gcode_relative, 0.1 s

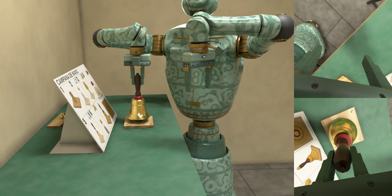R 434 -168 195, 1 -1 -100, -38 92 -1, 28. L 528 143 217, -1 0 -100, 87 -50 -1, 80. Base. Camera 1435 455 417, -84 -48 -24, -49 87 -2

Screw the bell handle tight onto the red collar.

T1 G91 G1 X-0.4 Y0.4 Z0.0 A0.0 B-0.2 C-11.9 S22.6
